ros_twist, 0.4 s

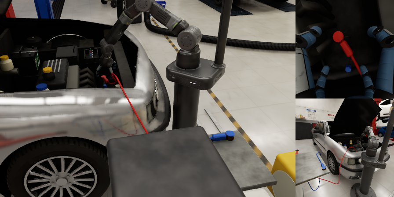R 128 -583 692, -23 -33 -91, 25 89 -39, 124, tips 0 -71 147, 70 0 147, 0 68 148, -70 0 147. Camera 1378 612 1537, -70 -47 -54, -55 84 -1

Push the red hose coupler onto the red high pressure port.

twist: {linear: {x: 0.039, y: 0.051, z: 0.185}, angular: {x: -0.10, y: 0.02, z: 0.01}}
gripper: {position: 0.150}
thumb: {thumb_x: 0.000, thumb_y: -0.021, thumb_z: 0.000}
index: {index_x: 0.022, index_y: 0.000, index_z: -0.001}
middle: {middle_x: 0.000, middle_y: 0.016, middle_z: 0.001}
ring: {ring_x: -0.020, ring_y: 0.000, ring_z: -0.001}
